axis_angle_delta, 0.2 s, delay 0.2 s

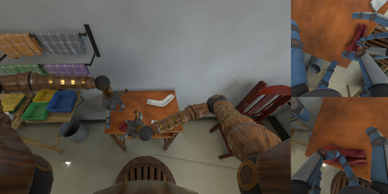R 434 111 27, 48 41 -78, -41 -68 -61, 0, tips 0 -13 177, 116 0 177, 0 7 176, -116 0 177. L 512 202 127, -2 -8 -100, -27 -96 8, 28, tips 0 24 179, 146 0 157, 0 -24 179, -144 0 160. Base. Head 0 54. Camera 101 -8 861, 58 0 -81, 0 -100 0

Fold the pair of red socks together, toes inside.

right position: 0.0 0.0 0.0; rotation: 0.66 0.63 -0.41 0.1; gripper: 0.4; thumb: 0.0 -0.3 0.1; index: 1.7 0.0 -0.9; middle: 0.0 0.6 0.1; ring: -1.6 0.0 -0.9
left position: 0.0 0.0 0.0; gripper: 2.8; thumb: 0.0 0.0 0.0; index: 0.0 0.0 0.0; middle: 0.0 0.0 0.0; ring: -0.3 0.0 -0.3
base: 0.0 0.0 0.0
